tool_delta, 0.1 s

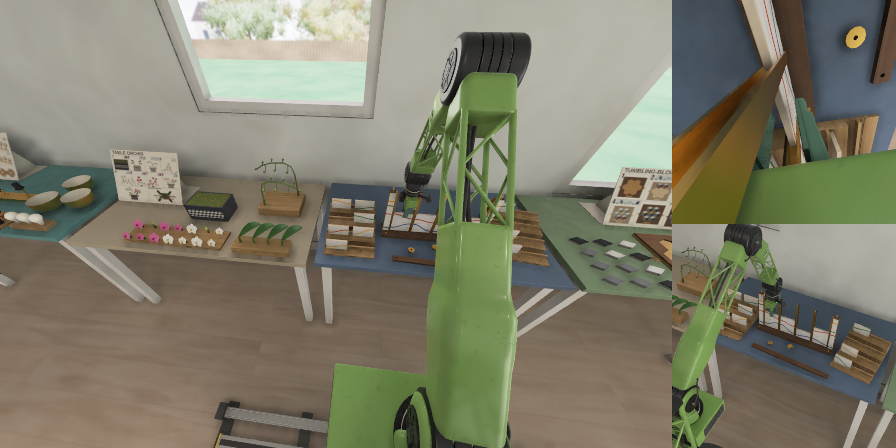R 330 721 807, 1 100 8, -11 8 -99, 28. Base. Camera 1588, 0 70 72, 100 0 0

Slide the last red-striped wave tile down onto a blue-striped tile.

R500500496 B500500500
